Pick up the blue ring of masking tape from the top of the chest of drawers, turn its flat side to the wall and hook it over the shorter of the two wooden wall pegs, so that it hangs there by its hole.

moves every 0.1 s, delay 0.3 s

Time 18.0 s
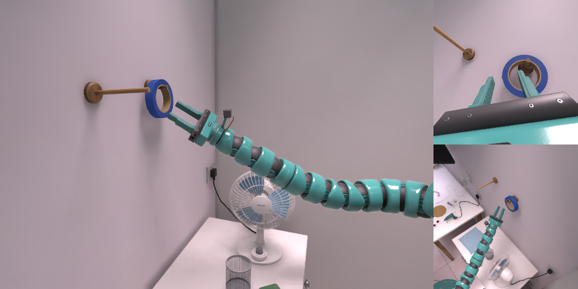C515 R470529457415447498527454584051e571591459

hold
hold
hold
R501499499
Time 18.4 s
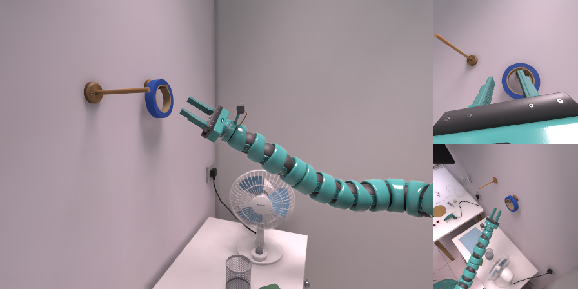C515 R478526455415447497527453584051e579591458

hold
hold
hold
hold
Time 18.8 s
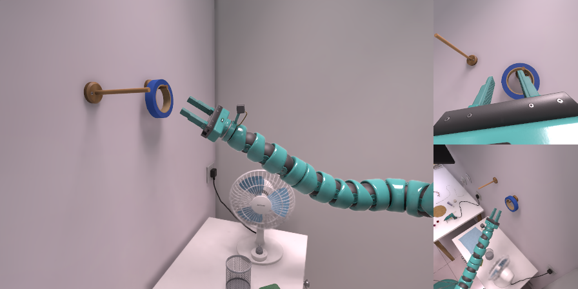C515 R478526456415447497527453584051e579590459

hold
hold
hold
hold
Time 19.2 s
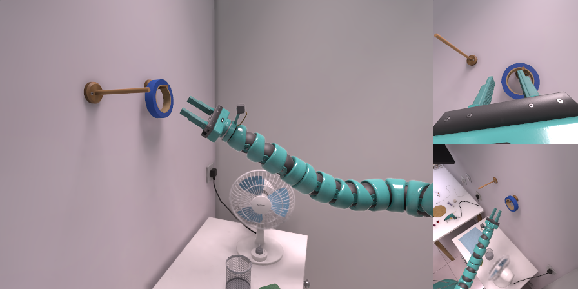C515 R478526456415447497527453584051e579590459

hold
hold
hold
hold
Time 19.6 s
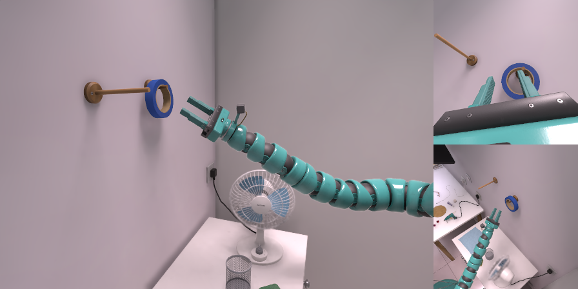C515 R477526456415447497527453584051e579590459

done
